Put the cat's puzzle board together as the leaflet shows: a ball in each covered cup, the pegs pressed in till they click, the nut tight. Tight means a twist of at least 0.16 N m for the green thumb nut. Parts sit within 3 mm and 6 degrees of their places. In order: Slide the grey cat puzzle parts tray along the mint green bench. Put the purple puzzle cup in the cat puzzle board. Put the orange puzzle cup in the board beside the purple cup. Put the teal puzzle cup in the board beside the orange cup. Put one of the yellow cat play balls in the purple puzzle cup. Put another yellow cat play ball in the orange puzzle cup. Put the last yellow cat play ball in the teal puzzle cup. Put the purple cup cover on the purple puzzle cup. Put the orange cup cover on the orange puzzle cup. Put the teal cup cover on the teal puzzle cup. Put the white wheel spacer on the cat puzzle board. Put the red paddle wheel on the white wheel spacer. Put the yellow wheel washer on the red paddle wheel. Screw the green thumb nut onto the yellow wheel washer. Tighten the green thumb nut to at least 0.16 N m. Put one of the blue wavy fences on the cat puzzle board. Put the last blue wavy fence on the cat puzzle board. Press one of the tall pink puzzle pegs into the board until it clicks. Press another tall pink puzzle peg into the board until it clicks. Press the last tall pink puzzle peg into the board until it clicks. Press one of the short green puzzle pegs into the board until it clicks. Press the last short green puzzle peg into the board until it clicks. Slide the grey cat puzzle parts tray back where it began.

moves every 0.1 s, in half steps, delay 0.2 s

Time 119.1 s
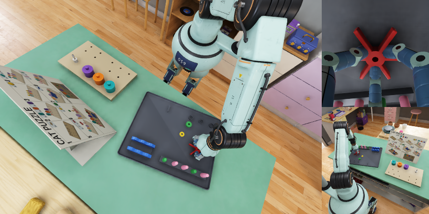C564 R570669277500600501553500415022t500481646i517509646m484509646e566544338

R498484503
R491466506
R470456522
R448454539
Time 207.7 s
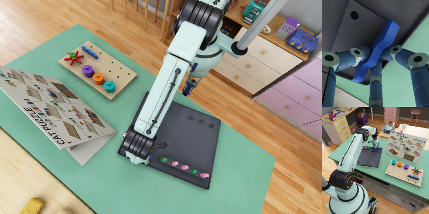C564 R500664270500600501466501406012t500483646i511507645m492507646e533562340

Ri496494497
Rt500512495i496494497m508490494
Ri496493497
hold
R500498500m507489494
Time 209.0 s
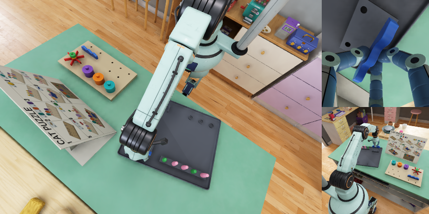C564 R499655273500600500466500406008t500482647i508505644m494505645e533553343

R455472592503504499500
R453478596503504499500
R452482597502506501500i499493498m504488494
R453484596502506501500
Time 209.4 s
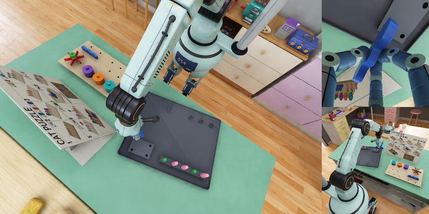C564 R489647292500600500463500407008t500482646i508505643m494505645e529538354

R454488594503506499500
R453492596501506498500
R452492597500506500500
R452494597502506501500
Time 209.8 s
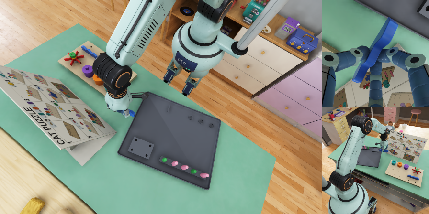C564 R479644312500600500459500409008t500482646i508505644m494505645e526529365

R453496596502506501500t500514493i500493498m504489495
R453496596502506501500
R453500596503506499500
R451500596502506501500
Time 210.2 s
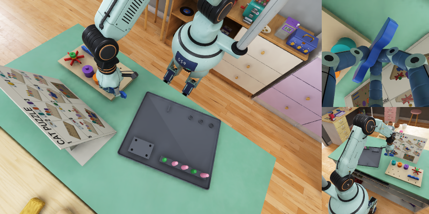C564 R468642334500600500455500411008t500482646i508505644m494505645e522524376

R452502597502506501500
R453502596502506501500
R453506596502506501500
R453508596500506500500
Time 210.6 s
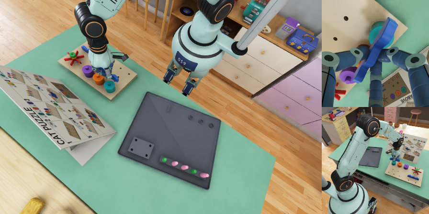C564 R457642355500600500451500413008t500482646i508505644m494505645e517522385

R452510597500506500500
R453512596502504501500
R453514596502504501500
R454518594502504501500
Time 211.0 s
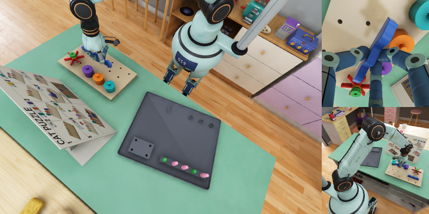C564 R447644376500600500447500415008t500482646i508505644m494505645e511524393

R454524594502504501500t500515493i501493499
R457530591502504501500
R461538579502504501500
R468544565
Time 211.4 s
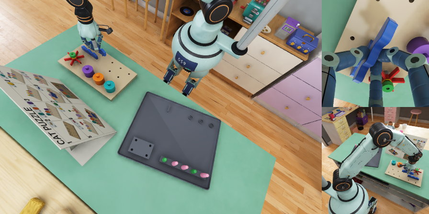C564 R436648396500600500445500417008t500482646i509505644m494505645e503529403

R479540539502502501500
R491532515
R499518502
hold
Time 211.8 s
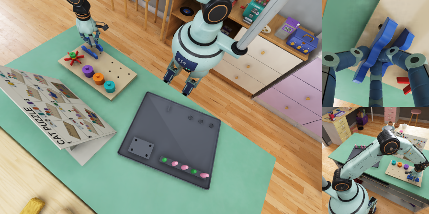C564 R429657410500600500443501418008t500482646i509505644m494505645e496537409

hold
R500500500
hold
R498504499501502491500
